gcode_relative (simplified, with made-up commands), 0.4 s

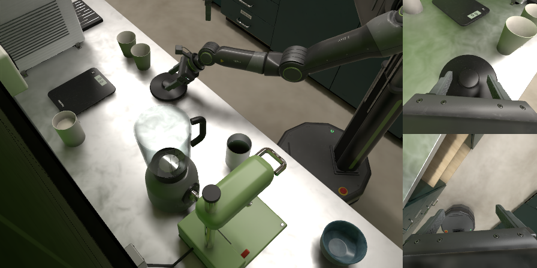R 641 -236 159, 0 0 -100, 0 -100 0, 110. L 773 68 56, 71 -3 -70, -4 -100 0, 74. Camera 593 963 1034, 4 -55 -83, -100 -6 -1

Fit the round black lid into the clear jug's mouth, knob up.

T2 G91 G1 X8.7 Y-0.9 Z-14.2
